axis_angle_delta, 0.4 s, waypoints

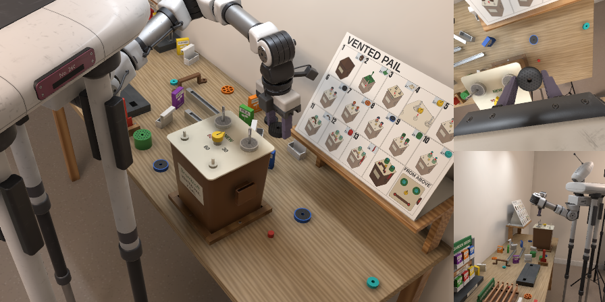R 422 -411 340, 10 -6 -99, -46 -89 1, 48. Base. Camera -512 -776 1117, 67 36 -65, 49 -87 1

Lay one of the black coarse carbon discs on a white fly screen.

position: 0.6 7.5 0.4; rotation: 0.18 0.06 0.98 2.5; gripper: 4.6
